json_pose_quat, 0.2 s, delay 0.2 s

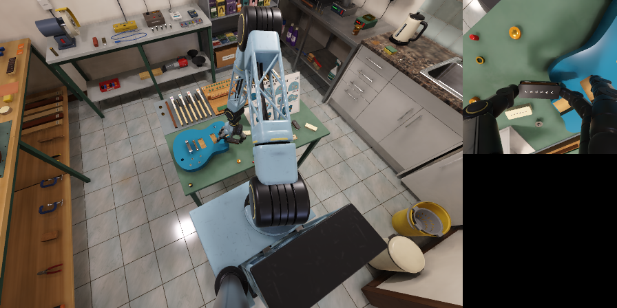R 600 -166 93, 1 1 -100, 64 77 2, 77, tips 0 -53 176, 30 101 174, 0 48 178, -30 98 174. Camera -1 171 1117, 43 -23 -87, -48 -88 0
{"arm": {"position": [0.600, -0.166, 0.093], "rotation": [0.005, 0.342, 0.940, 0.008], "gripper": 0.077, "thumb": [0.000, -0.053, 0.176], "index": [0.030, 0.101, 0.174], "middle": [0.000, 0.048, 0.178], "ring": [-0.030, 0.098, 0.174]}}

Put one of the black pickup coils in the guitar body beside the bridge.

{"arm": {"position": [0.663, -0.055, 0.097], "rotation": [0.005, 0.572, 0.820, 0.007], "gripper": 0.063, "thumb": [0.000, -0.047, 0.176], "middle": [0.000, 0.039, 0.177]}}
